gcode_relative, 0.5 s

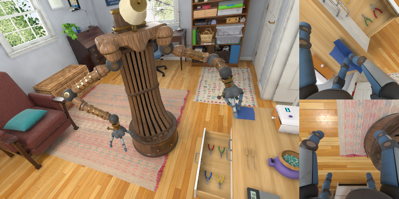R 291 -399 517, 0 0 -100, 0 100 0, 195, tips 0 -110 179, 109 0 179, 0 109 179, -109 0 179. L 718 452 820, 40 14 -90, -65 -65 -39, 0, tips 0 11 183, 137 0 164, 0 -7 182, -137 0 164. Camera 1330 -375 1632, -78 23 -58, 39 91 -16

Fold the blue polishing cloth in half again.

T1 G91 G1 X-0.1 Y-0.1 Z0.0
T2 G91 G1 X28.1 Y29.1 Z0.2 A-13.9 B13.5 C-1.3 S0.0
T2 M100 (index) -11.6 0.0 6.6
T2 M100 (middle) 0.0 -2.2 0.8
T2 M100 (ring) 11.6 0.0 6.6
